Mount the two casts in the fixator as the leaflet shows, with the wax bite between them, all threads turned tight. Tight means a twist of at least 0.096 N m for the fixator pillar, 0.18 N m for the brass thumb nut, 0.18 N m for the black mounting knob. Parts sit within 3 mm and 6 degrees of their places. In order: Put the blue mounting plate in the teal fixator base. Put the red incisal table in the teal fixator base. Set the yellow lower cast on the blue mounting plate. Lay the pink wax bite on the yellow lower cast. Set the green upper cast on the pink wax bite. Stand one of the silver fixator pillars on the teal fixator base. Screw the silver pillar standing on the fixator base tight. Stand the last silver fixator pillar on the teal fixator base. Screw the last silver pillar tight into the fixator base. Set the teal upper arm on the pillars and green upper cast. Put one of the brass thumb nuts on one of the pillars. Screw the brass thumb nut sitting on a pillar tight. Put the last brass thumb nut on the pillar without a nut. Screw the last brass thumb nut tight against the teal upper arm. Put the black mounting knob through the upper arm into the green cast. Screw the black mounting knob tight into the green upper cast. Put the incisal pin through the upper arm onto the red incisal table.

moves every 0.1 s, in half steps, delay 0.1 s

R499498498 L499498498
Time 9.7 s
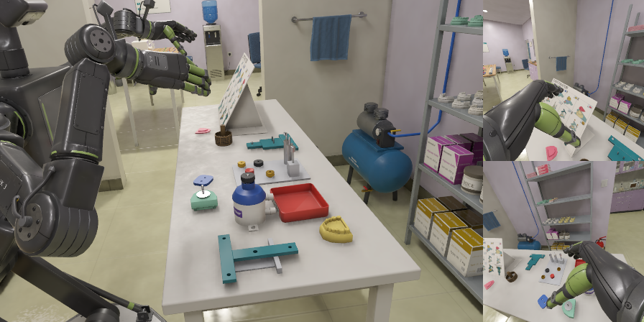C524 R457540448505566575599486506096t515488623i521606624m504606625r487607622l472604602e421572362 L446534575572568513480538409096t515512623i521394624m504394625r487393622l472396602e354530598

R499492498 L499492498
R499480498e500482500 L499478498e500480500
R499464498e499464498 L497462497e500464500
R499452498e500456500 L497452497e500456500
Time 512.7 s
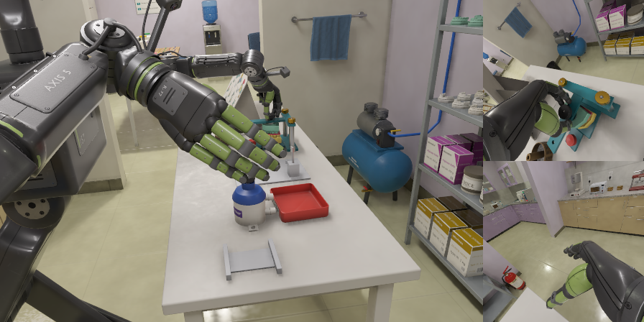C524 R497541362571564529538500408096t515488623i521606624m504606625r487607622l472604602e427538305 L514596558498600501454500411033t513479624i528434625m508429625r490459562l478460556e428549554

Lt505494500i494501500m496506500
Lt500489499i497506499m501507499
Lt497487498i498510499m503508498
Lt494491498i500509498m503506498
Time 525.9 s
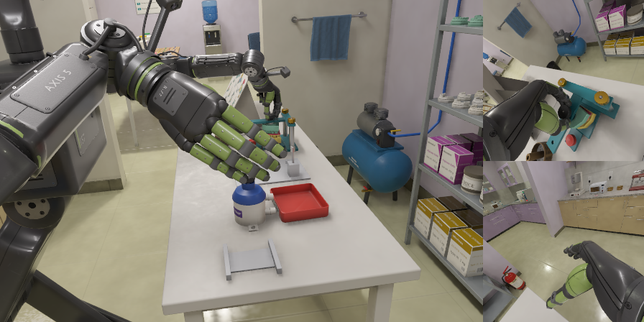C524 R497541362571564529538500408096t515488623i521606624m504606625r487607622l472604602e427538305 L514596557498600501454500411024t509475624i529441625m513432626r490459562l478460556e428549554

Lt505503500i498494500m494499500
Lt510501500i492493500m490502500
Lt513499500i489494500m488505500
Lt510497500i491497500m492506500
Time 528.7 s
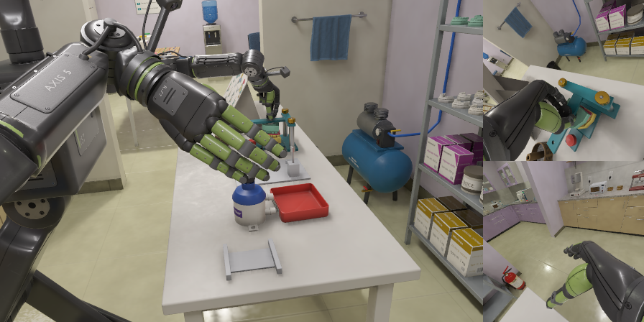C524 R497541362571564529538500408096t515488623i521606624m504606625r487607622l472604602e427538305 L514596558498600501454500411022t523473624i518434625m500437625r490459562l478460556e428549554

Lt494491498i502507498m503505498
Lt494491498i502507499m504504498
Lt493490497i503508498m504504497
Lt493490497i503509498m505504497
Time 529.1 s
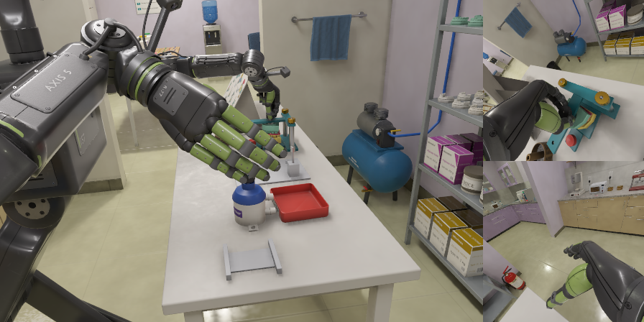C524 R497541362571564529538500408096t515488623i521606624m504606625r487607622l472604602e427538305 L514596558498600501454500411023t520474624i520435625m503436626r490459562l478460556e428549554

Lt493489497i503509498m505505498
Li503509498m504505498
Lt496487497i502509498m502506498
Lt500488498i500506499
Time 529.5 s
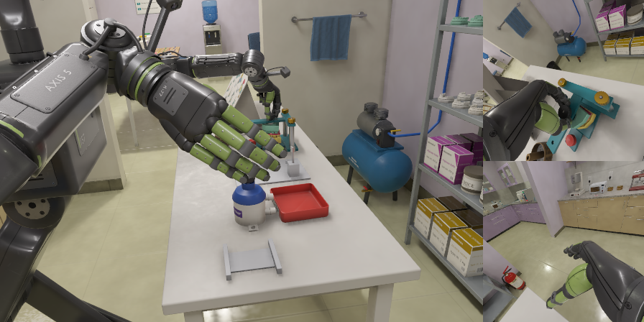C524 R497541362571564529538500408096t515488623i521606624m504606625r487607622l472604602e427538305 L514596557498600501454500411023t512475624i526439625m510433625r490459562l478460556e428549554

Lt500494499i500502500m500503499
Lt499501500i503498500m501498499
Lt498504500i504496500m501496500
Lt499504500i502496500m499497500
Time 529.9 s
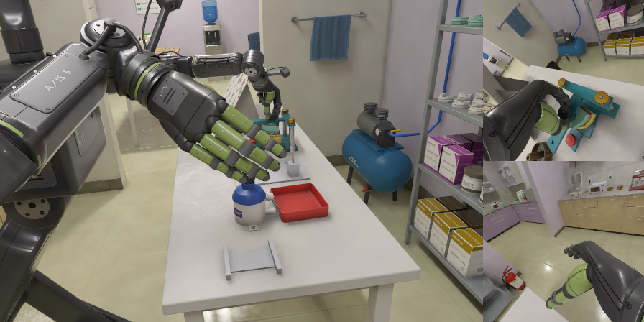C524 R497541362571564529538500408096t515488623i521606624m504606625r487607622l472604602e427538305 L514596557498600501454500411024t510475624i529440625m512432625r490459562l478460556e428549554

Lt502503500i499495500m496499500
Lt506502500i496496500m494501500
Lt507501500i496496500m494501500
Lt499500500i500499500m501500500
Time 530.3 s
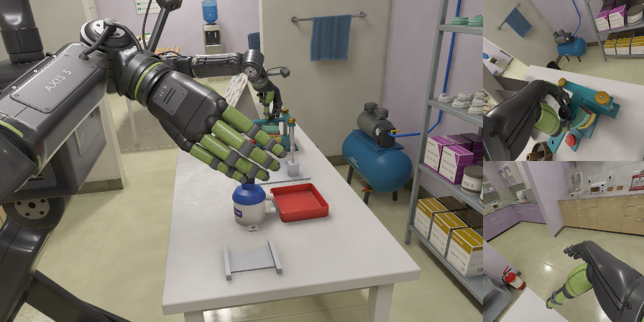C524 R497541362571564529538500408096t515488623i521606624m504606625r487607622l472604602e427538305 L514596558498600501454500411032t512479624i530435625m509430625r490459562l478460556e428549554

Lt500499500i497495500m501498500r500500502l500500501
Lt500499500i496495500m500498500r500502504l500500502
Lt502496500i496501500m498503500r500501504l501501503
Lt501494500i498505500m499505500l501501503
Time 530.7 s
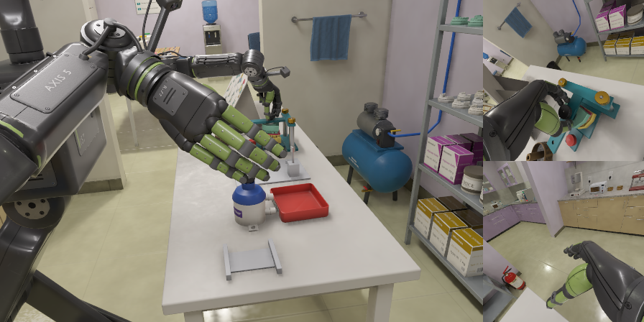C524 R497541362571564529538500408096t515488623i521606624m504606625r487607622l472604602e427538305 L514596558498600501454500411035t514479624i526430625m508429625r491459564l478460557e428549554

L497496500m499505500
Lt501500500i500505500m500505500
L498496501i500504500m500500499
Li500505500
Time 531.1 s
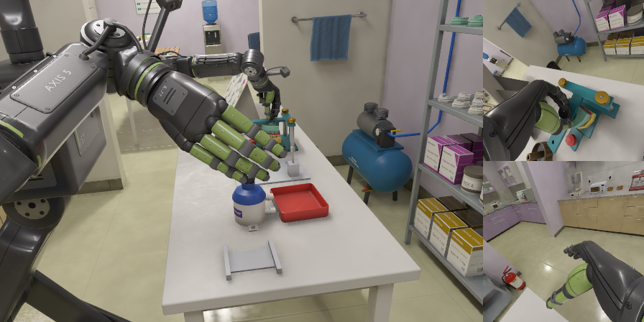C524 R497541362571564529538500408096t515488623i521606624m504606625r487607622l472604602e427538305 L514596557498600501454500411027t515476625i524435625m506433626r490460566l479461560e428549554

Lt500496500i499500500m500502500
Lt500491498i499502499m500505499r500500498l500500499
Lr500500497l500500497
Lt500491498i500504499
Lt500490498m499505499r500500497l501500497
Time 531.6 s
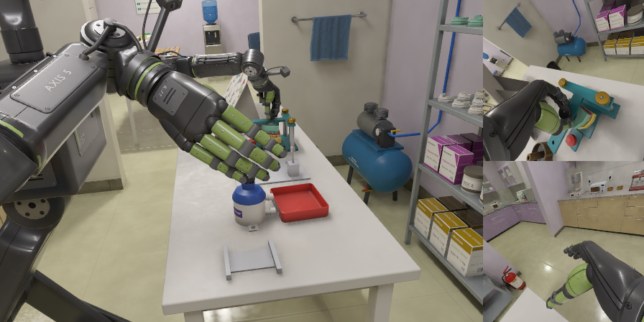C524 R497541362571564529538500408096t515488623i521606624m504606625r487607622l472604602e427538305 L514596558498600501454500411026t515476624i523436625m507434625r491460565l479461558e428549554

Li499505499r500500497
Lt501489498i499504499m500506498l501499498
Lr499500497l500500498
Ll500500498
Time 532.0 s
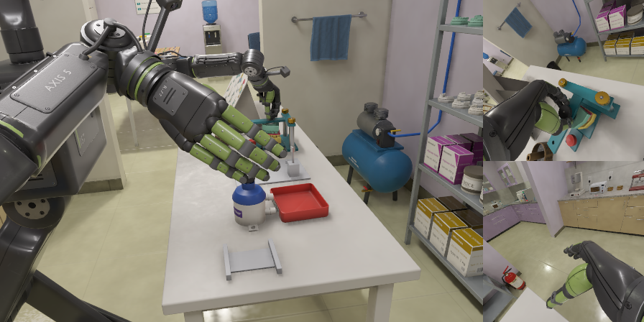C524 R497541362571564529538500408096t515488623i521606624m504606625r487607622l472604602e427538305 L514596558498600501454500411025t515475624i524437625m506434625r491460561l479460555e428549554

Lt500490498r500500497l500500498
Lt500489497i499506498r500500501l500500499
Lt500497499i501501499m499500499r500500502l500500502
Lt501505500i503496500m499495500r500500503l500501503
Lt502504500i501495500m498496500r500500503l501500503
Lt504503500i498495500m496498500r500500503l501500502
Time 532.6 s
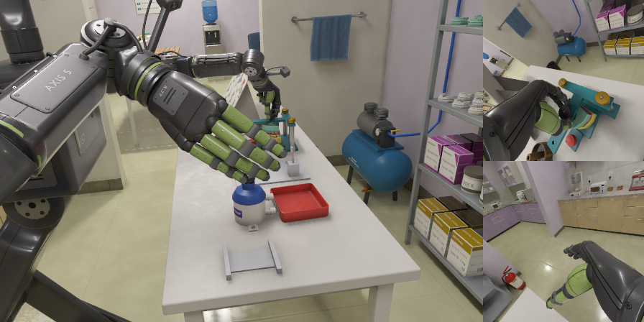C524 R497541362571564529538500408096t515488623i521606624m504606625r487607622l472604602e427538305 L514596558498600501454500411028t515477624i525436625m506432625r490460561l479461555e428549554

Lt506500500i495496500m494501500l501500502
Lt506498500i494497500m494503500r500500502
L499498498t504496500i496500500m497504500l500500502
Lt500493500i498504500m500506500
